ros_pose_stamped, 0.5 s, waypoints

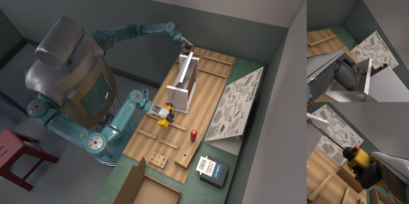R 549 44 184, 34 3 -94, 94 -1 34, 0, tips 18 54 99, 24 49 111, 5 41 99. L 485 462 218, 42 -89 -15, -76 -44 48, 0, tips 21 -44 80, 17 -47 124, 6 -44 75. Base. Camera 795 -371 1172, -32 42 -85, 88 46 -11
right_pose: {position: {x: 0.5490, y: 0.0439, z: 0.1836}, orientation: {x: 0.698, y: 0.695, z: 0.130, w: 0.111}}
right_gripper: {position: 0.0000}
right_thumb: {thumb_x: 0.0182, thumb_y: 0.0541, thumb_z: 0.0991}
right_index: {index_x: 0.0243, index_y: 0.0488, index_z: 0.1111}
right_middle: {middle_x: 0.0050, middle_y: 0.0413, middle_z: 0.0989}
left_pose: {position: {x: 0.4845, y: 0.4624, z: 0.2182}, orientation: {x: 0.721, y: -0.231, z: 0.447, w: 0.476}}
left_gripper: {position: 0.0000}
left_thumb: {thumb_x: 0.0208, thumb_y: -0.0441, thumb_z: 0.0802}
left_index: {index_x: 0.0174, index_y: -0.0474, index_z: 0.1236}
left_middle: {middle_x: 0.0058, middle_y: -0.0437, middle_z: 0.0746}
base: {forward: 0.0000, left: 0.0000, turn_left: 0.000}

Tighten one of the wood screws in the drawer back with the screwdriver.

right_pose: {position: {x: 0.5488, y: 0.0476, z: 0.1834}, orientation: {x: 0.698, y: 0.695, z: 0.129, w: 0.112}}
right_thumb: {thumb_x: 0.0248, thumb_y: 0.0773, thumb_z: 0.0787}
right_index: {index_x: 0.0168, index_y: 0.0364, index_z: 0.1015}
right_middle: {middle_x: 0.0055, middle_y: 0.0304, middle_z: 0.0847}
left_pose: {position: {x: 0.4852, y: 0.4573, z: 0.2184}, orientation: {x: 0.721, y: -0.232, z: 0.447, w: 0.477}}
left_thumb: {thumb_x: 0.0209, thumb_y: -0.0443, thumb_z: 0.0803}
left_index: {index_x: 0.0184, index_y: -0.0408, index_z: 0.1214}
left_middle: {middle_x: 0.0058, middle_y: -0.0434, middle_z: 0.0747}
